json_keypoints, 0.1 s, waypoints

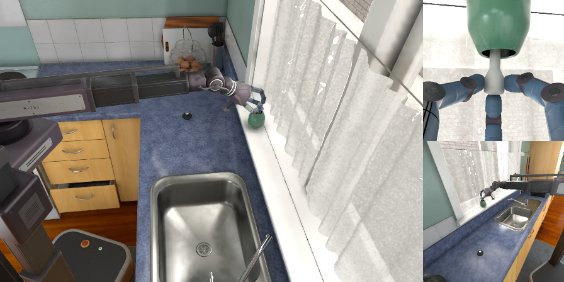R 533 -778 1245, 44 -70 -57, 88 22 41, 16, tips 0 -18 146, 16 11 146, -10 6 143. Camera -566 -874 2045, 71 19 -68, 29 -96 4
{"arm": {"points": [480.9, -694.9, 1313.6, 517.3, -782.4, 1237.8, 549.4, -774.5, 1252.7], "thumb": [0.0, -17.9, 146.2], "index": [15.5, 11.0, 146.0], "middle": [-9.9, 5.8, 143.2]}}

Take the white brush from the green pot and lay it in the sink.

{"arm": {"points": [473.9, -673.1, 1328.5, 522.0, -766.7, 1269.7, 540.2, -760.9, 1279.3], "thumb": [0.0, -9.3, 142.6], "index": [9.5, 1.0, 142.0], "middle": [-8.9, 5.8, 142.2]}}
